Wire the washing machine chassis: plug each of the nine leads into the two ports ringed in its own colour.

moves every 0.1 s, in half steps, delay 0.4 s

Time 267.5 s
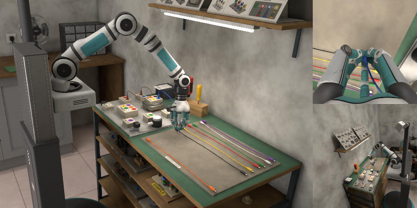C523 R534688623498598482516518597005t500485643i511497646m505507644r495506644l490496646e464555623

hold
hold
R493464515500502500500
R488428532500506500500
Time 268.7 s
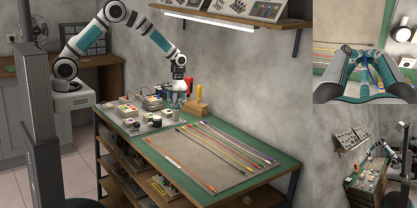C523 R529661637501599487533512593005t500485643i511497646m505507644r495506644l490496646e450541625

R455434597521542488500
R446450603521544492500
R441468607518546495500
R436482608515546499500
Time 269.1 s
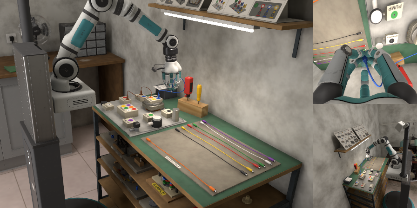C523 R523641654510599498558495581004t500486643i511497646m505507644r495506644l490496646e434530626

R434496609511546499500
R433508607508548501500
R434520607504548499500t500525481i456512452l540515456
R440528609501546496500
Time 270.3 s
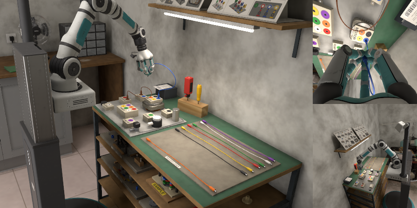C523 R489646724528596494596472495004t500486643i511497646m505507644r495506644l490496646e421533652

R479594567505522491500
R482594545504516493500
R488578524
R493560508
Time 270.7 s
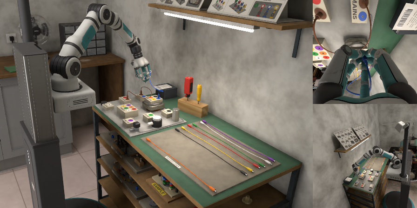C523 R484664744534593485589463472004t500486643i511497646m505507644r495506644l490496646e424550673

R497530501t500524482i459512459m477469463r523469462l539513459
R499510497t500520486i464511467m481473471r520473470l534512467
Rt500517489i467510472m482475475r518475475l531511472
R499498497
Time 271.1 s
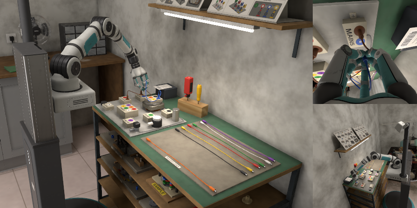C523 R481682753536592483584460463004t500486643i511497646m505507644r495506644l490496646e424568685

Rt500518488i466510471
R499502497501500503500
R501510496501500504500
R501514496501500504500
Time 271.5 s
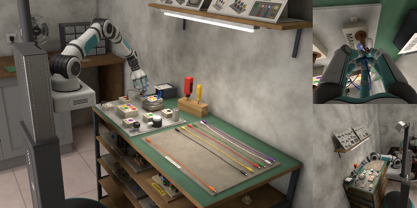C523 R481685753536592483584460463005t500485643i511497646m505507644r495506644l490496646e425570686

R501514496
R499510497
R499510497
R499510497
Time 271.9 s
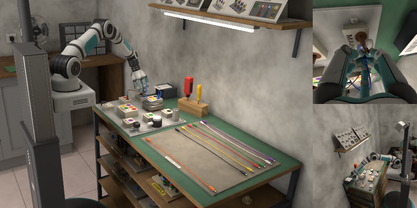C523 R481687753534593484585462462005t500485643i511497646m505507644r495506644l490496646e425571686

R499512496
R501520496t500521485i463511466m480472469r521472469l535512466
R501528496t500524482i460512460m478470464r523470463l538513460
R501532496t500526480i458513455m476468459r524467458l541514455
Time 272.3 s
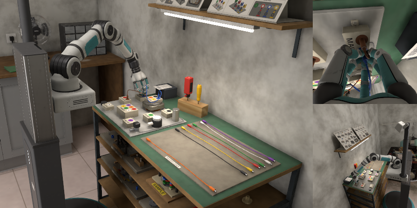C523 R481689754534593484585463462005t500485643i511497646m505507644r495506644l490496646e426573687

R502538494r524467458l541513456
R504530495
Rm477467459
R503520497
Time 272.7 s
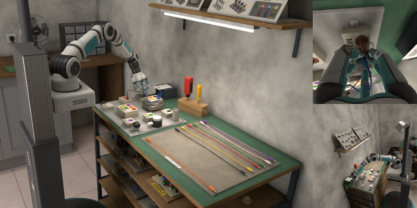C523 R481690753534593484585463462004t500486642i511498646m505507644r495506644l490497645e426574687

R501506498
R498500499
hold
hold
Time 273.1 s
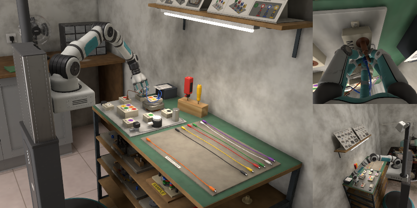C523 R481692753534593484585463462004t500487642i511499645m505508644r495507644l490497645e426575687

R500496500
R500494500
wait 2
R498494499t500523483i461511461m478470464r522470463l538512461
Rt500512493i477506481m488483483r513484483l522507481
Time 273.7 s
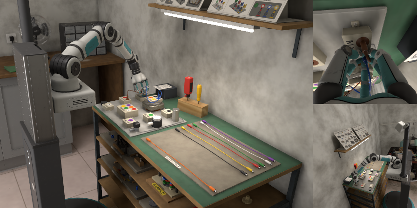C523 R481692753533593483585463462004t500487642i511498645m505507644r495506644l490497645e426575687

Rt500498502i500498497m502502499r498503499l499500497
Rt500492504i509495501m507510502r493511502l490497501
Rt500492504i510495501m509511503r492512503l489496501
Rt500492504i511495502m508510503r493510503l489496502
R501498496t500493503m503504501r497504501l495498501
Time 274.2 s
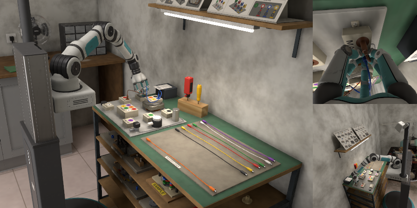C523 R481692753533593483585463462006t500486643i511498646m505508644r494507644l490497645e426574687

Rt500493503i505497501l499500501
R499498497t500493503i500500501m499499500
R494494500t500493503i497501500
R492478499l501500500
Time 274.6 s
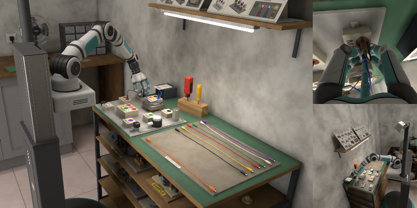C523 R481691754534593484585463462026t500481645i521493646m513518647r487518647l479493646e426574687

R494454498
R495422496502500501500t500501499
R490392491506500502500t500504498
R485376487515498505500t500504498
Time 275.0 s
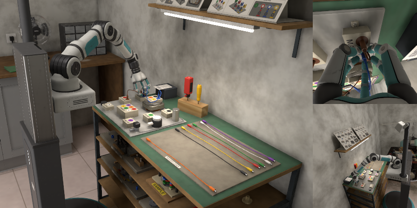C523 R481690754534593484585463462029t500476648i522493647m513518647r487518646l479493647e426574687

R481376481526498510500t500503499
R478378476534500513500
R477380472538502514500
R477384466541502515500
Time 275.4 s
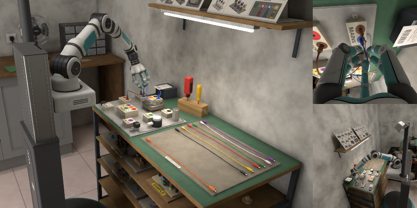C523 R479672753533594487585465461029t500476647i521493647m513518647r487518646l479493647e423563683

R496398440538504514500
R520418410532508512500
R549460392520512510500
R568502385508512509500
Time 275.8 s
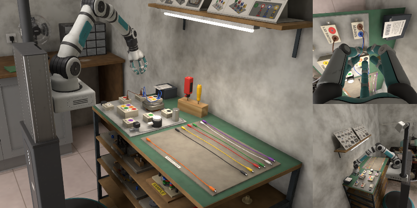C523 R474647749524596511588483455028t500478647i521493647m513518647r487518646l479493647e419540665

R578532388499514510500
R579542391498514512500
R578544393498514514500
R577544390496516513500
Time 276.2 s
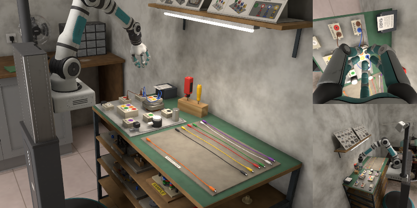C523 R480633731518594529585500448028t500478647i521493647m513518647r487518646l479493647e414526643

R579544391493516515500
R578548393493514517500
R580552395495514517500
R578556395493514517500
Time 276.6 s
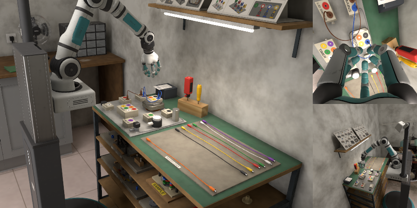C523 R497643708512596527579507439028t500478647i521493647m513518647r487518646l479493647e422527637

R575560398493514517500
R571566401493514515500
R570574405492512512500
R568580406493512510500
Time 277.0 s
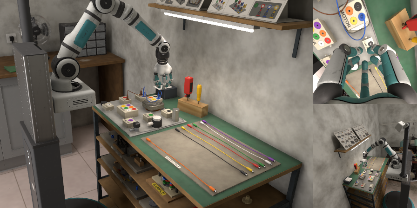C523 R513654686502597522571514431028t500478647i521493647m513518647r487518646l479493647e435532635

R564582411495512509500
R561582414496510507500
R552572428497506503500
R539556443497504501500
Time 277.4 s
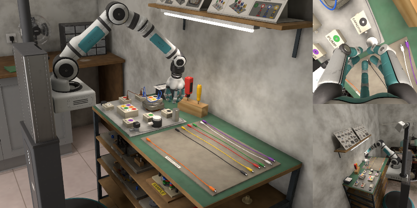C523 R529669665493598517562518424028t500478647i521493647m513518647r487518646l479493647e452544631

R521530467
hold
hold
hold
